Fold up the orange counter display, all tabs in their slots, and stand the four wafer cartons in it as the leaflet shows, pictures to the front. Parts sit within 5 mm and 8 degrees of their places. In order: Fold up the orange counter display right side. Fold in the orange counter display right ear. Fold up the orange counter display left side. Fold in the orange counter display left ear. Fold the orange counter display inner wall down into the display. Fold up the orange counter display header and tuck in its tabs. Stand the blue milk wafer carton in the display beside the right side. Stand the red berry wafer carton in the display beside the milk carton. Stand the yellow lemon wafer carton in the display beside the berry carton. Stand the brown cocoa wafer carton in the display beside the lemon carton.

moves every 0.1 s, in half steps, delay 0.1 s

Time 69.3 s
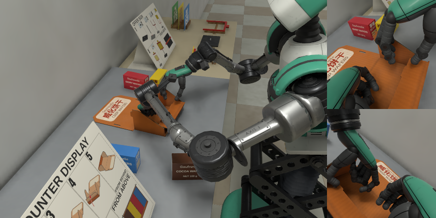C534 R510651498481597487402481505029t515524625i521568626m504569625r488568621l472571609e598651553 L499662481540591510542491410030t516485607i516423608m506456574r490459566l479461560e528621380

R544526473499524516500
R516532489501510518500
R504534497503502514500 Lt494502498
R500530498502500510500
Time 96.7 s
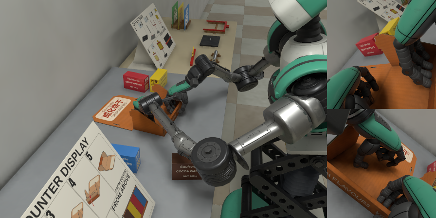C534 R515665494505600493405507530022t516536622i521573625m504573625r487570622l473571610e591654542 L488669492504596528531525408031t516486608i516423608m506456574r490459566l479461560e530627382

hold
hold
Rt500501500 Lt500498499
Ri500499500r500499500 Lt500496498
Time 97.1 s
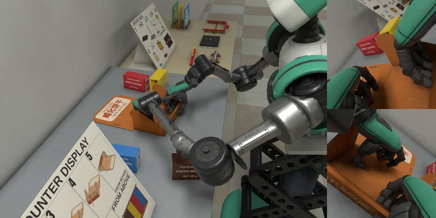C534 R514665495504600494405506530022t515535623i521572625m504572625r487569621l473570610e591654542 L487669492505596527531524408036t515491608i516423608m506456574r490459566l479461560e530627382

Lt500495498
R504508499497500494500
R506514497497498493500t500502500i500498500 Lt500500499
R506516497497498493500l499500500 L500502500
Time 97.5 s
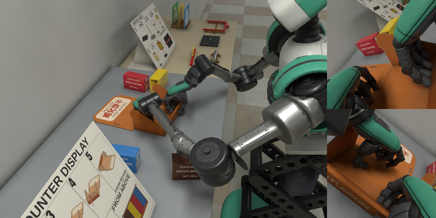C534 R514664495505600493405506530022t515535623i521572625m504572625r487569622l473570610e591654542 L487669492504596527531525408030t515485607i516423608m506456574r490459566l479461560e530627382

Lt501501499
Rr500499500
R504510499499500496500
hold
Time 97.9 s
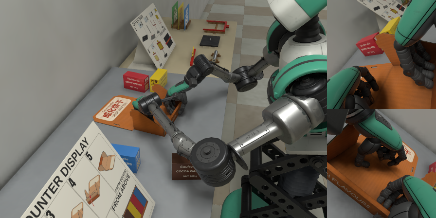C534 R514665494506600492405508530020t516537623i521572625m504571624r487568622l473570610e591654542 L487669492504596528531525408030t516485607i516423608m506456574r490459566l479461560e530627382

Rt499498501i500497500m500497501r500497500
Rt503518495i501493501m500492502r500489499
Rt505526491r500490499
Rt505530486m500495501
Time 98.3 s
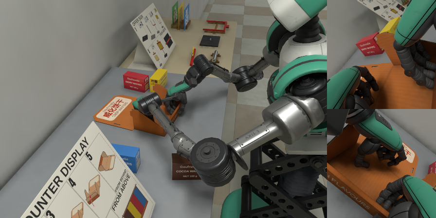C534 R514665494506600493405508530017t516537624i522570626m504568625r487564622l473570610e591654542 L487669492504596528531525408030t516484607i516423608m506456574r490459566l479461560e530627382

Rl499499500
R504514499i500494499m500496500
Rt504528486
Ri500493499
Rl499500500
hold
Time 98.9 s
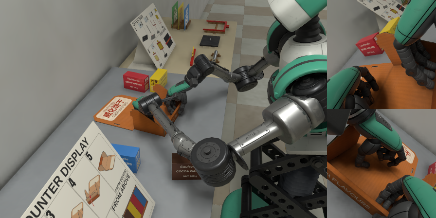C534 R514665494506600493405508529016t516538624i522570627m504569626r487565623l473570610e591654542 L487669492504596528531525408030t516484607i516423608m506456574r490459566l479461560e530627382

Lt499501499
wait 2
L500510500
L502518500502500498500
L506526499
L506532499
R502512500497502496500 L504534499t501503500
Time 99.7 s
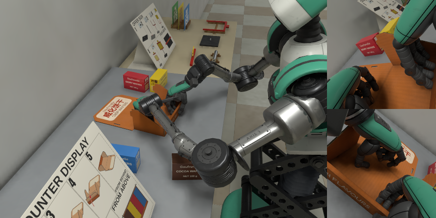C534 R515665494506600493405507529016t516539624i522571627m504570626r487565623l473570610e591654542 L488669492505596528531526409028t514483606i516423608m506456574r490459566l479461560e530627382

R502512500498502498500
R502510500500502498500 Lt502504501
R502510500500502498500 Lt503505501
R502508502498502498500
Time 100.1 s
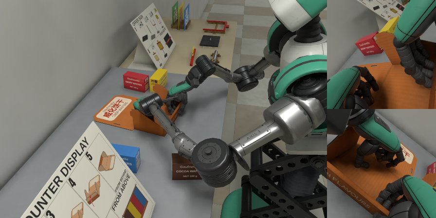C534 R515665494504600494405505529016t516539623i522571627m504570626r487566623l473570609e592654542 L488670491505596527531525408027t515482606i516423608m506456574r490459566l479461560e530627382

R502506502498502500500
Rm500494499 Lt502506501
R500504502498502498500 Lt502506501
R500504502498502498500m500493500
